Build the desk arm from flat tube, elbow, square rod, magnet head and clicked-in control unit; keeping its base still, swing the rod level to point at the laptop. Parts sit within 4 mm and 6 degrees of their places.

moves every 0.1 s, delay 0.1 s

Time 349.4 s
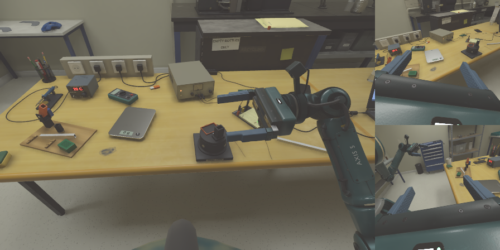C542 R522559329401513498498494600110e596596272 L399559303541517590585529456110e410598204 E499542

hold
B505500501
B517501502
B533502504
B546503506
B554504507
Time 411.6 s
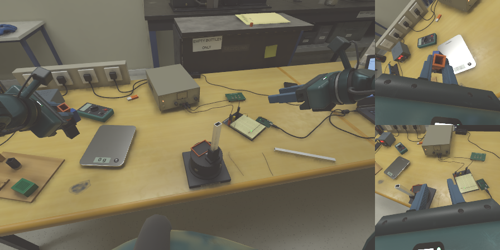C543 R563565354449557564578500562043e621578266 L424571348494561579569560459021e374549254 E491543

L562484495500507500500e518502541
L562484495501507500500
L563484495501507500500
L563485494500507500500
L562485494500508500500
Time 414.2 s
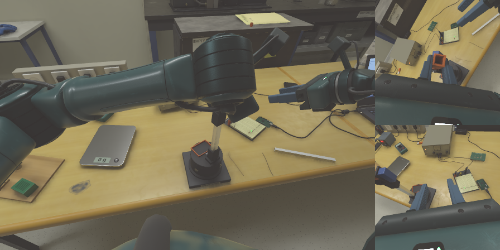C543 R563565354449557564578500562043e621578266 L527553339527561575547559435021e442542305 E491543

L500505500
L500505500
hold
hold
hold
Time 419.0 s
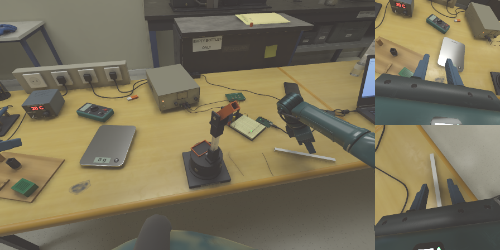C543 R620628359560578485475500403043e607568297 L383582326494558581599496510037e371522213 E491543

R507513498 L481502496
R502505499
hold
hold
hold
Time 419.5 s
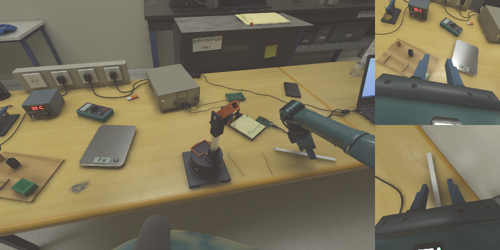C543 R623633358559579484474500403043e607569296 L376582325488557581599500515037e371522213 E491543

hold
R506507503
R512514505
R512517504
R509514501
R504509499501499499500
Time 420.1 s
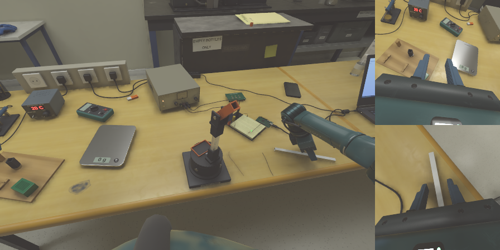C543 R627638359559579484474499403043e604571298 L376582325488557581599500515037e371522213 E491543

R502503499
R501500500500500500500
hold
hold
R499499501500500500460
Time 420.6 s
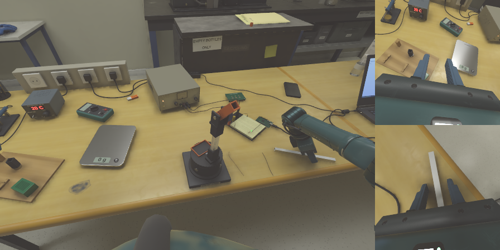C543 R628640359560579484475500403043e604571298 L376582325488557581599500515037e371522213 E491543

R499499501500500500460
R500500500500500500460
hold
hold
hold
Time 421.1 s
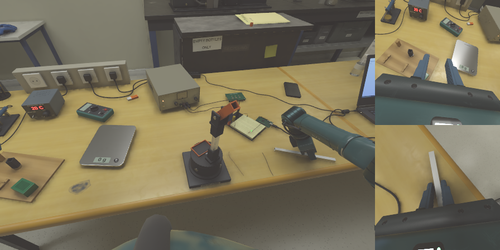C543 R628639359560579484475500403013e604571298 L376582325488557581599500515037e371522213 E491543

hold
hold
R500486500
R499472500
R494462501
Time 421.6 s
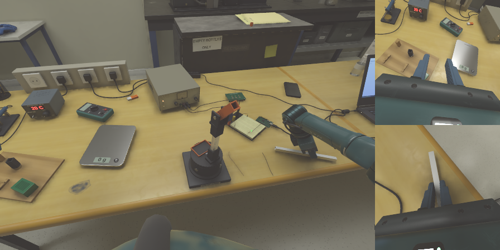C543 R628634359560579485475500403012e607569297 L376582325488557581599500515037e371522213 E491543

R489461502500500500500
R487467504e504486504
R487476503e501486506
R492488502
hold
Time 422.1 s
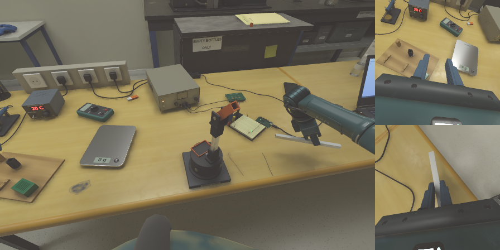C543 R622619361560579485475500403012e609563298 L376583325488557581599500515037e371522213 E491543

hold
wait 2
B498502498
B493506491
B486514481
B478521471
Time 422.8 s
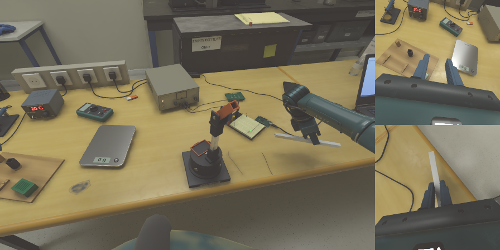C543 R622620360560579484475500403012e609563296 L376583325488557581599500515037e370522212 E491543

B472527464
B469532458
B466535454
L499500500 B465536453
B466534454
